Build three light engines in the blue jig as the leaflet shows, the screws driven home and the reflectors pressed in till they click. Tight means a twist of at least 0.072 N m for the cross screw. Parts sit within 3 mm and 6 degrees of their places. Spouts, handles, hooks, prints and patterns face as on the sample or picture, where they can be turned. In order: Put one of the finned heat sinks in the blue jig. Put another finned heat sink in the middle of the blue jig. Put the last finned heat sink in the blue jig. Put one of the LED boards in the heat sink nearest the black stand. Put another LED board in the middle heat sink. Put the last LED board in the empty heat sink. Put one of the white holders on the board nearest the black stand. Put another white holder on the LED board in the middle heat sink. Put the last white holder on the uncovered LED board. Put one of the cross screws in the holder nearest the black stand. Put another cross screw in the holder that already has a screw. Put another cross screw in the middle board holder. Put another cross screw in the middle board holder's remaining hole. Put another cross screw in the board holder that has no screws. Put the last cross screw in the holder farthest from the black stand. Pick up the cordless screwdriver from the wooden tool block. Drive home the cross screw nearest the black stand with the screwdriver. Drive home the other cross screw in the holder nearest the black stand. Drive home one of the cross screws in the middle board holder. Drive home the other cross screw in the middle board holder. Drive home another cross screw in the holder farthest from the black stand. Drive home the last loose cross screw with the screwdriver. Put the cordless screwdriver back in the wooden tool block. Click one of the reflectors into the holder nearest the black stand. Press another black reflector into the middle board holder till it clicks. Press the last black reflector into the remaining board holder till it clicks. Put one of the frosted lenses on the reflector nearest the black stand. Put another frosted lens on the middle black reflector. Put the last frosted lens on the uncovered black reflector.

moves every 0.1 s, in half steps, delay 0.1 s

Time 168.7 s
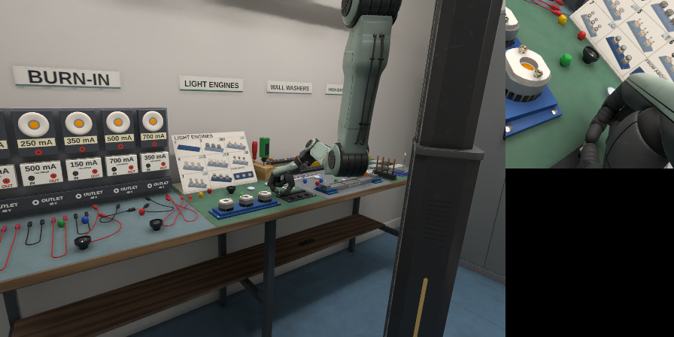C514 R530607553491599505411490545000t522544628i525566630m508553582r487549573e570546455

R500488500m500500501r500501500
R499480498
R498476497
R488466489
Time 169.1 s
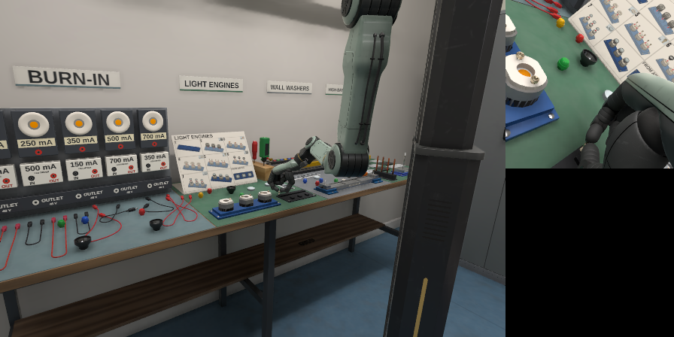C514 R530604552491599505411490545000t522544629i525566631m508553582r487550572e570546454

R472452478
R456448462
R440450449
R429460440
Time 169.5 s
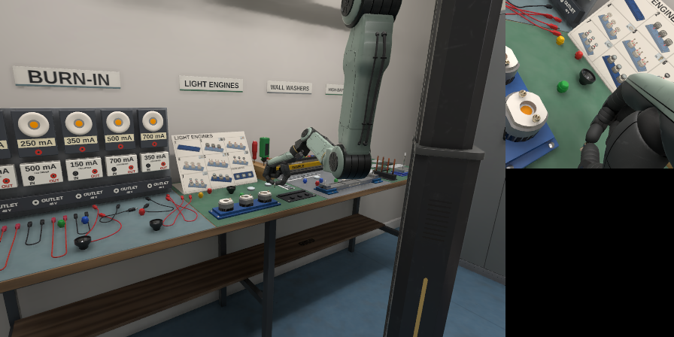C514 R522594546492599506411490545000t522544629i525566631m508553582r487550572e569546450

R423472437
R422482435i501497499m500500499
R422488435t501504499r500500499
R421494433t501504498m500500498r500500498
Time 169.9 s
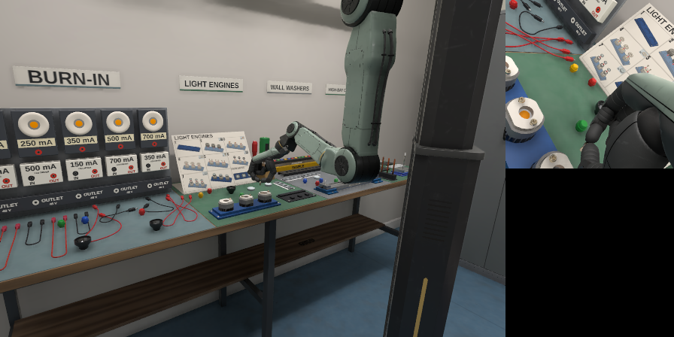C514 R506588532492600506411491545000t522545629i525566631m508553581r487550572e571546442

R421500433i500496498m500500498
R420504434m500500498r500501498
R421508433
R422514435
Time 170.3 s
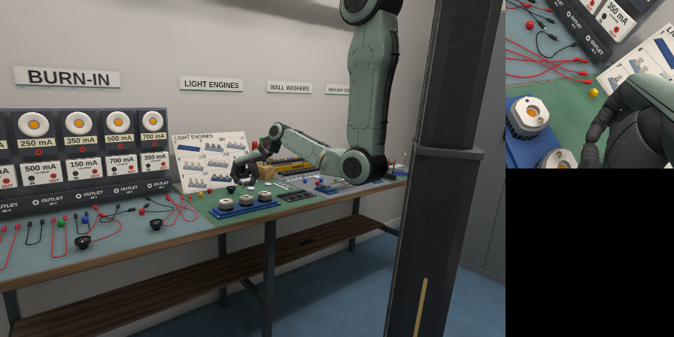C514 R488588518492600506411491545000t522545629i525566631m508553579r487551570e574546438

R426520440
R436522447501498502500
R452522460
R471516476
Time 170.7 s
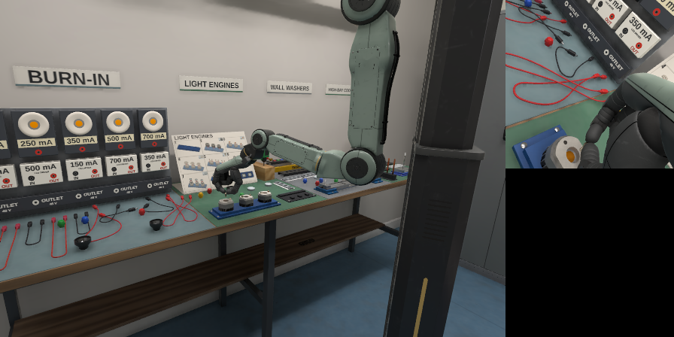C514 R473592505492600506411490545000t522545629i525566631m508553579r487551569e575546440

hold
hold
Rt500503499i500497499m500500501r500499501
R500500500m500500502r500499502
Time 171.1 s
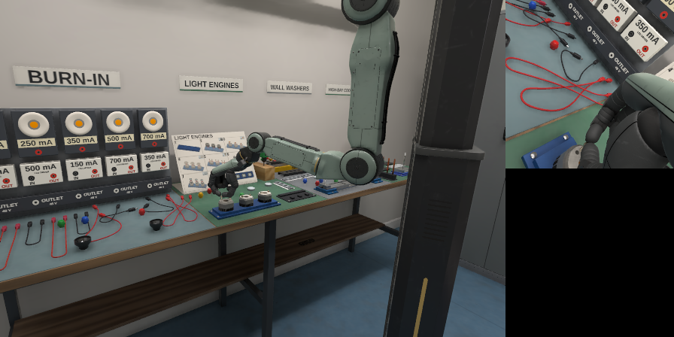C514 R471593503492599506411490545000t522545629i525566631m508553579r487551569e575546441

R502504499r500499503
R503510498498500501500m500500502
R503512498
R502512499
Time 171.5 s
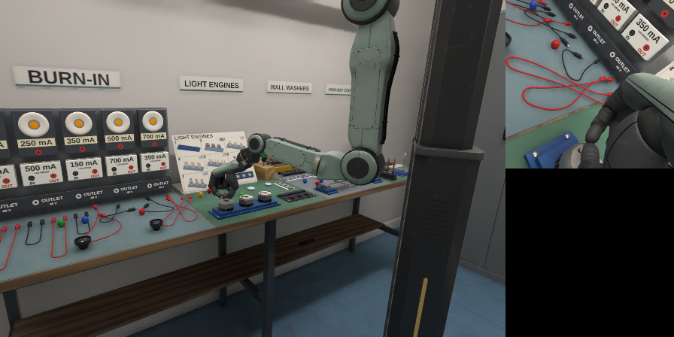C514 R471595503491599505411490545000t522545629i525566631m508553581r487550572e575546441

R500510500t500501499i500499499
R500504500t500500499i500499500m500500499
Rt500499500i500501500
hold
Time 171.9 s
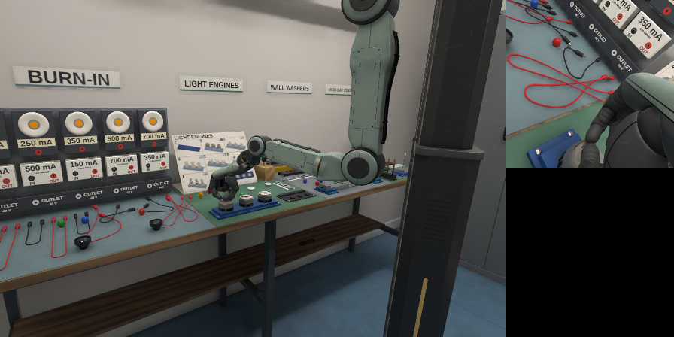C514 R471596503491599505411490545000t522544629i525566631m508553581r487550572e575546441

Rt500498501i500503500m500500501
Rt500495500i499506499m500499504r500499503
Rt500496500m500500506r500499505
Rt501498500m500500506r500499505
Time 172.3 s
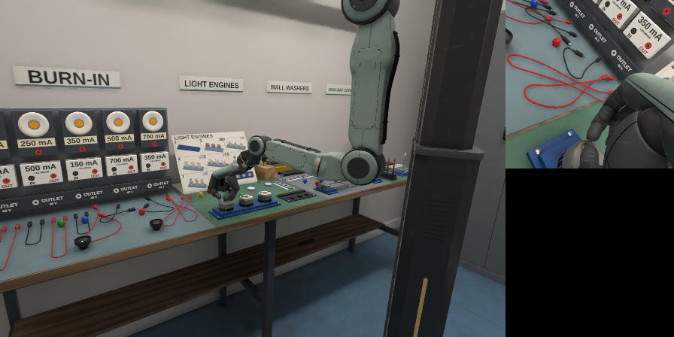C514 R471596503491599505411490545001t522541629i524571631m508552583r487549574e575546441

Rm500500503r500500504
Rm500500503r500500502
hold
hold
R500482500r500500501
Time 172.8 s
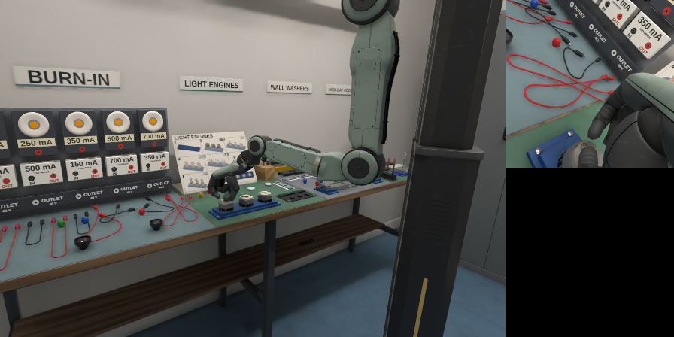C514 R471596503491599505411490545003t523540629i524573630m508552589r487549579e575546440

R500464500
R500456500
R500458500
R500472500
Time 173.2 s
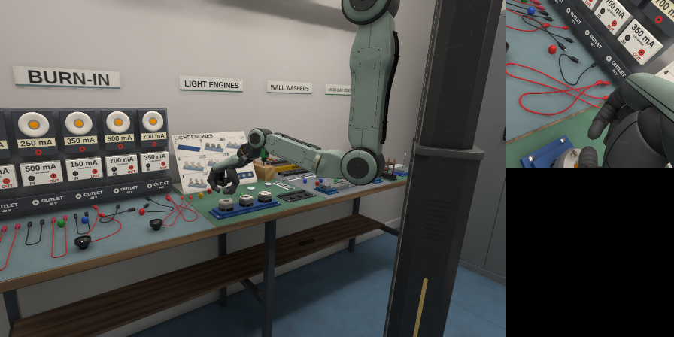C514 R471589503491599506411489545003t523540629i524573630m508552589r487549580e575546441

hold
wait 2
Rt500500501i500501503m500500501
Rt500492509i498512513m499501511
Rt500475519i499529519m498517541
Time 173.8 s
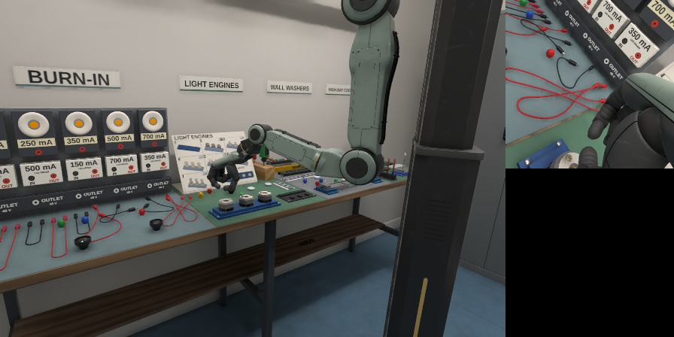C514 R471587503491599505411490545004t523540629i524573631m508552590r487549580e575546441

Rt501457517i503543514m497551555
Rt500461508i508536504m499566542
Rt497475500m502547516
Rt496488498i504506499m503526502
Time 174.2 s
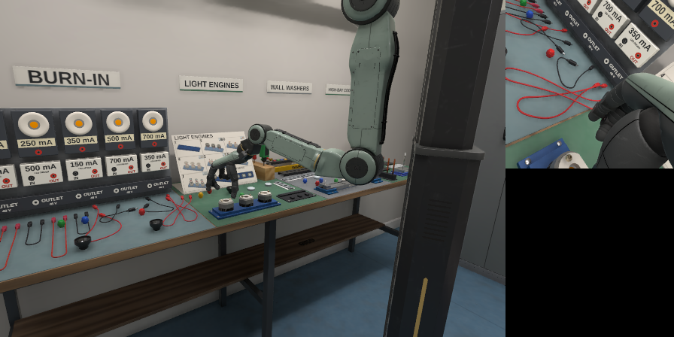C514 R471587503491599505411490545091t523499650i526619651m505599648r487549580e575546441

hold
Ri501502500
hold
hold
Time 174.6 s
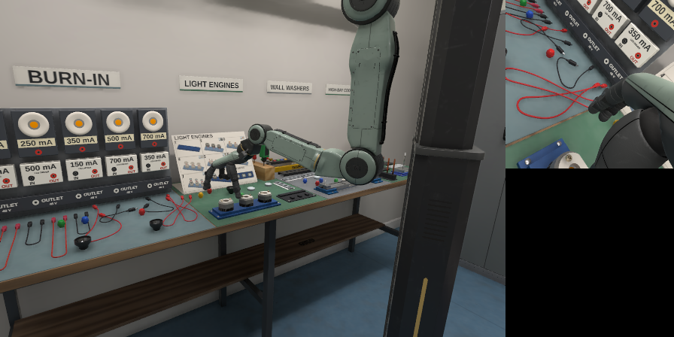C514 R471587503491599505411490545115t519487647i530625649m508625650r487549580e575546441

Rm500501500
R505496511499502498500t500508502i500498501m500497500
R512488531499504498500t500512501i500494500m500493499
R518476553499506498500t500513501i500491500m500491500
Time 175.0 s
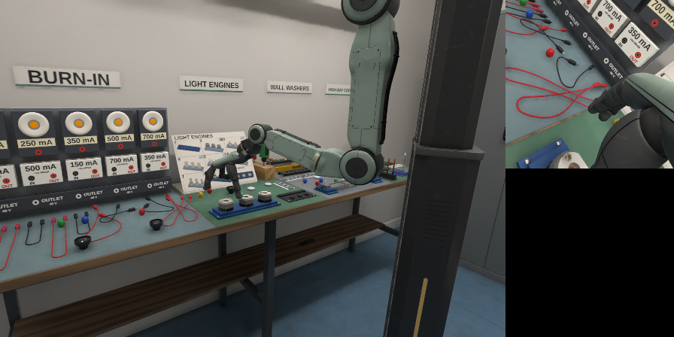C514 R472586503492600505411490545115t519489648i531624650m508625650r487549580e574546441

R523468572499506498500t500511500i500491500m500490500
R527464584499508498500t500510500i500491500m500490500
R531462589499508498500t500510500i500490500m500489500
R531462589499510498500t500510500i500490500m500490500
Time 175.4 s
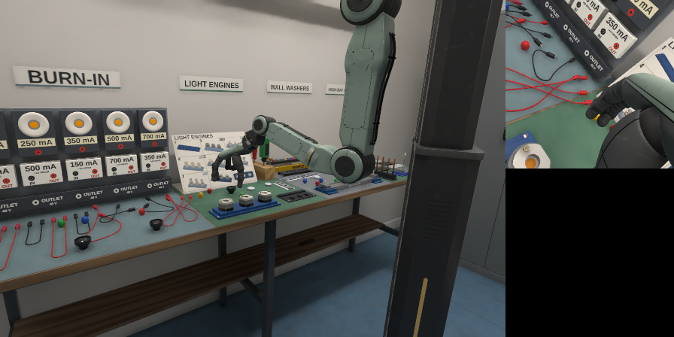C514 R477580518492600504414491550088t519505649i530611650m508612650r487549580e569546446

R531462589500510497500t500510500i500490500m500490500
R531460589500508497500t500509500i500490500m500489500
R532460587500508497500t500497500i500495500m500494500
R531462586499510498500t500501500i500499500m500499500r500500499
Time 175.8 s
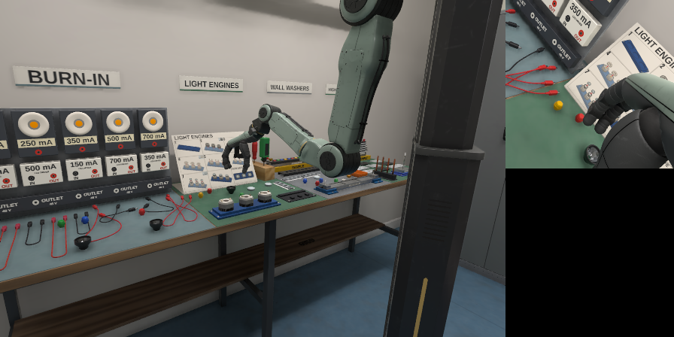C514 R484571538494600504417492555061t519517649i530598650m508598650r487549580e562545456

R529462587498510497500t500499500i500499500m500499500r500499500
R531462589499510496500t500503500i500495500m500495500
R531462589500508497500t500504500m500495500
R531462589499508498500t500503500i500499500m500499500
